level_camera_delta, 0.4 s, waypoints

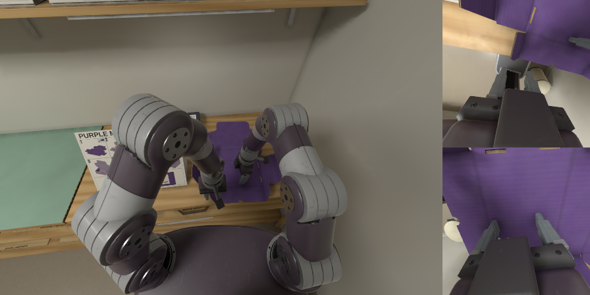R 92 743 414, -13 99 -2, -16 0 99, 80. L -31 654 269, -1 100 0, 99 1 11, 40. Base. Head 0 52. Camera 759, 0 79 61, 100 0 0

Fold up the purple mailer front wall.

R501499499499500500501 L493507510499504500500 B500500500
